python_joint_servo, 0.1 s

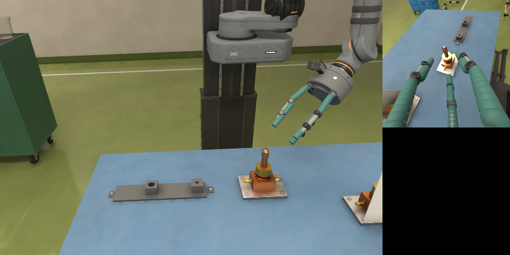R joints -70 45 53 122 -107 61 -54, 509 71 154, 39 -69 -60, -60 -69 41, 68. Torso joints 887. Base. Camera 1146 -201 554, -86 1 -50, 4 100 -3
arm.servo_j([-1.222, 0.792, 0.917, 2.127, -1.871, 1.072, -0.948])
arm.gripper.move(0.068)
torso.move(0.887)
base.move(0.000, 0.000, 0.000)

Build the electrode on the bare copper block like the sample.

arm.servo_j([-1.233, 0.767, 0.939, 2.103, -1.837, 1.102, -0.957])
arm.gripper.move(0.080)
